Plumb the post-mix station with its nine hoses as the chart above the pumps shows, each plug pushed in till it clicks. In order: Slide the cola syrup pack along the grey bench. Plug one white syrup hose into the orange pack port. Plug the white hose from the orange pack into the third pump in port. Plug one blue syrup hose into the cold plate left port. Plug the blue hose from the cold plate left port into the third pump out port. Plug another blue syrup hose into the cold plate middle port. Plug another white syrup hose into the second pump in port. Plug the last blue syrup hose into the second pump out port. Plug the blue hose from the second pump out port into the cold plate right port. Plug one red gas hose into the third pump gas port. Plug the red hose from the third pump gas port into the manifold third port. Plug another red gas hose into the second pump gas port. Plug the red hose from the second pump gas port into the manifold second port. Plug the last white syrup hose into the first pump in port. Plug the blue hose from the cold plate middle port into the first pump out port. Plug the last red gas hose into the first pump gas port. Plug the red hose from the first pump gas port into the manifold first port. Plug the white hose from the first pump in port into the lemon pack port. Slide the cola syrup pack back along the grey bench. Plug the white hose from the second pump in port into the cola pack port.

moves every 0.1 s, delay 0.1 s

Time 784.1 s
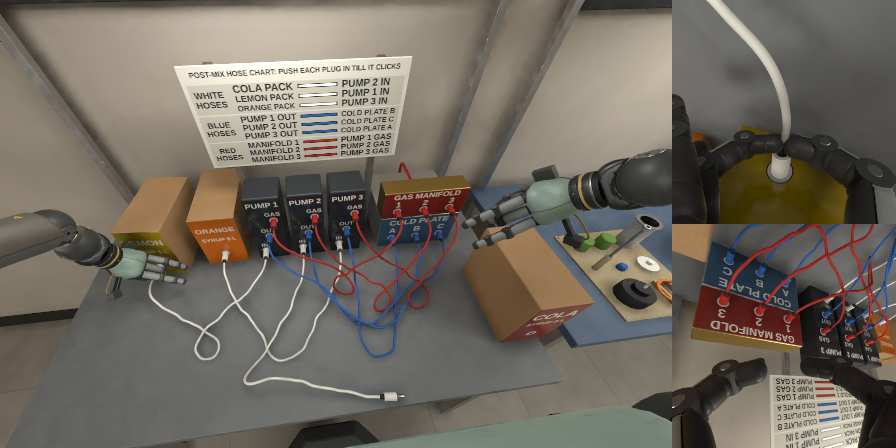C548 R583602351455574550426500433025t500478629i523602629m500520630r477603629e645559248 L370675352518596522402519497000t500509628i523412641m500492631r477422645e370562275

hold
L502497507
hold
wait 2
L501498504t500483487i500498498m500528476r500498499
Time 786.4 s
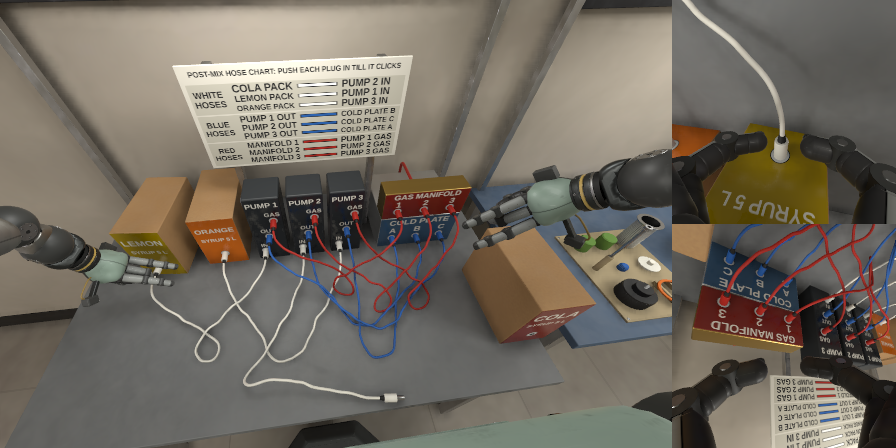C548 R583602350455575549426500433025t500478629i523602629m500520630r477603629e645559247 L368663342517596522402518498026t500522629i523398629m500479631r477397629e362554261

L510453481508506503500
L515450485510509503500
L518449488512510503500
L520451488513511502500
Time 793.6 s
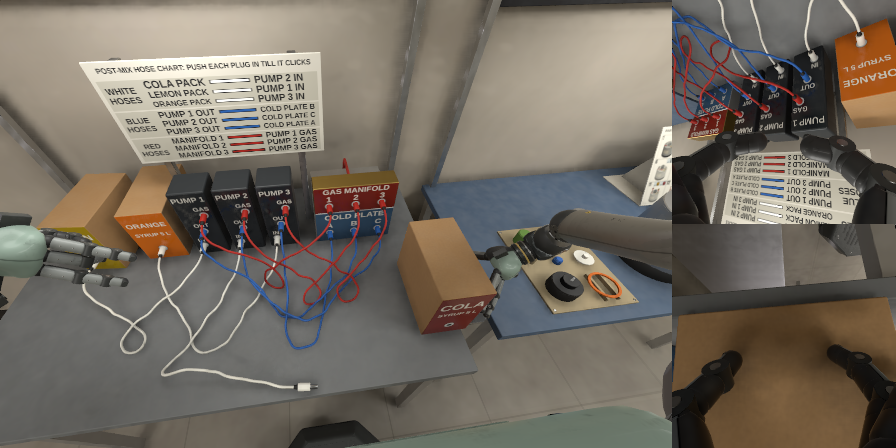C548 R589669348422562489513500401075t500453645i523602629m500546646r477603629e624569295 L390602325531574559411500546026t500522629i523398629m500479631r477397629e356558209

hold
R499499499
hold
R498499499t500499500
R492499499
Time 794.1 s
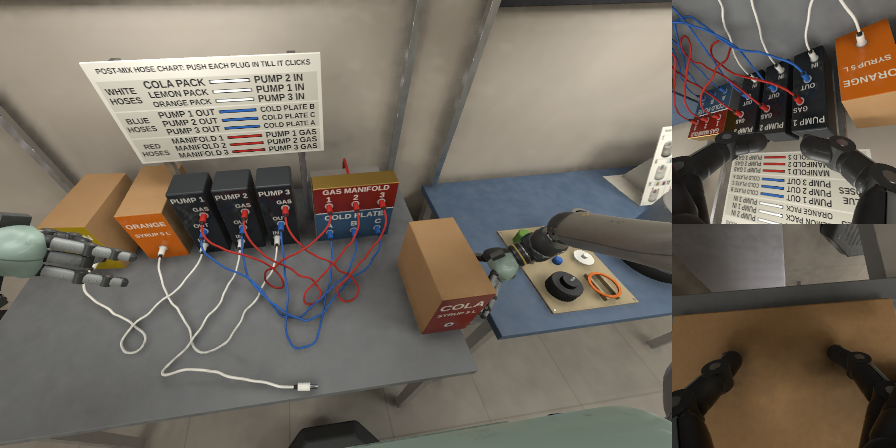C548 R588670348422562490513500401075t500453645i523602629m500545646r477603629e624569295 L390602325531574559411500546026t500522629i523398629m500479631r477397629e356558209

R484499499
R476499499m500500501
R469499499
R464499499t500499501m500500502r500501499
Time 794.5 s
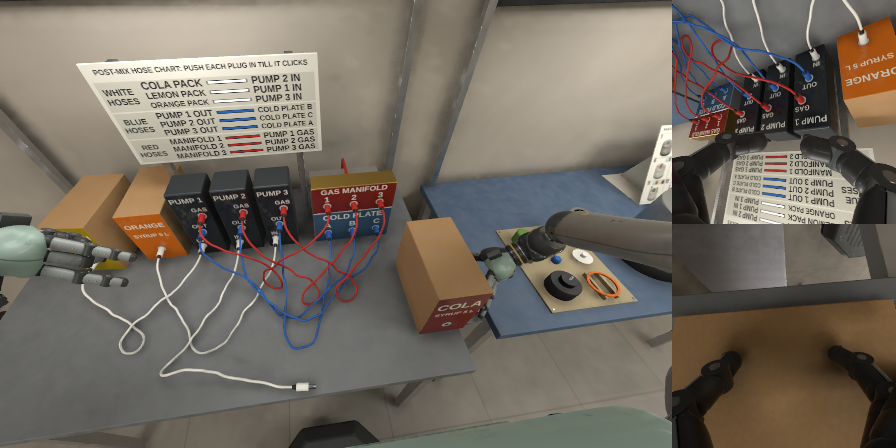C548 R585670348423563490513500401075t500453644i523602629m500546645r477603629e623569294 L389602325531575559411500546026t500522629i523398629m500479631r477397629e354558209

R460499499r500499500
R459498499t500498501m500498503
R460498498m500497503r500501499
R462499498m500495503r500499501
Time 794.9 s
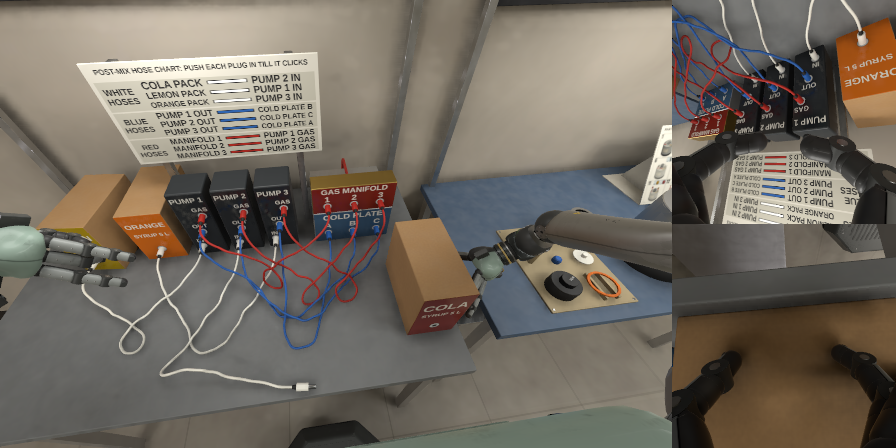C548 R577670349423563490512500401079t500453645i523602629m500549646r477600631e624569294 L389602325531575559411500546026t500522629i523398629m500479631r477397629e355558209

R464499498t500506500i500499501m500488500r500502498
R466499498t500517499i500495504m500471497r500499501
R469499498t500531495i500494505m500451488r500497502
R475499498t500537491i500494505m500446482r500494505
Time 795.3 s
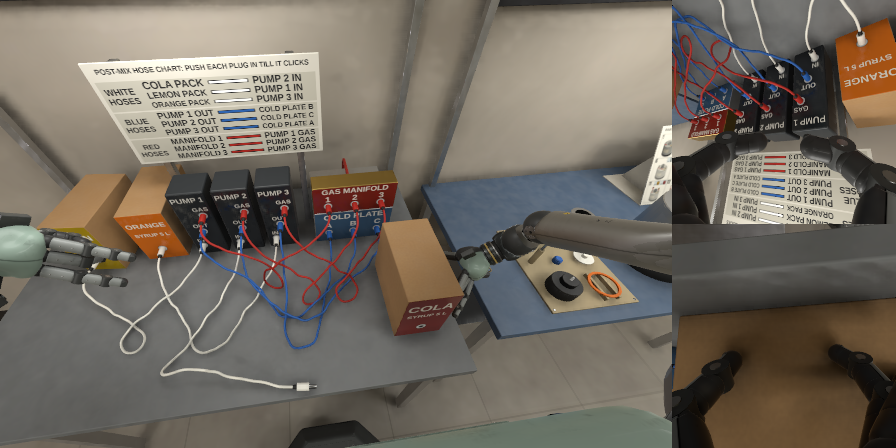C548 R568670349422562490513500401067t500456645i523600631m500540646r477600632e624570294 L389602325531575559411500546026t500522629i523398629m500479631r477397629e355558209

Rt500525495i500494505m500471490r500492506
Rt500479502i500505496m500536508r500502498
Rt500465504i500507494m500546513
Rt500459504i500507494r500502498
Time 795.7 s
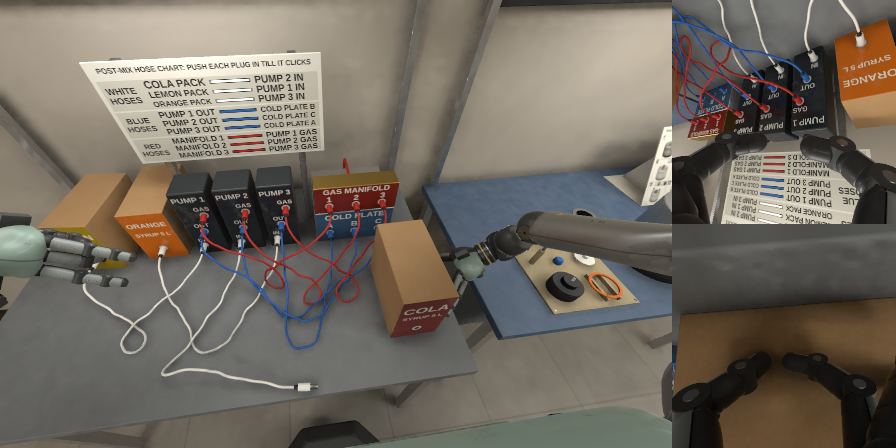C548 R566670348422562489514500401024t500476642i523598633m500518643r477601630e624570295 L390602325531574559411500546026t500522629i523398629m500479631r477397629e356558209

R491499499t500464500m500521501
R485499500t500474498m500516501
R479499500t500487498m500515501
R473498499t500508501m500515502r500499501
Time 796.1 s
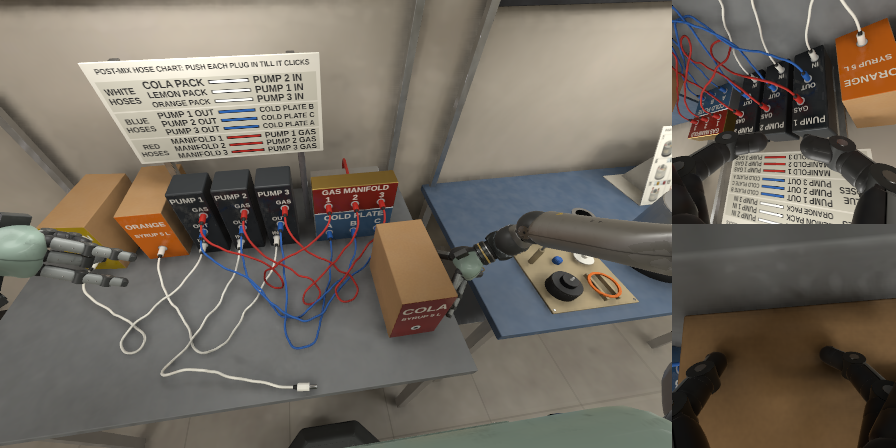C548 R565670349422562490513500401085t500437644i523602629m500540645r477603628e623570295 L389602325531575559411500546026t500522629i523398629m500479631r477397629e355558209

R470498498t500516502m500513502
R465498497t500518501m500512502
R468499497t500518501
R472499498t500516500m500504501
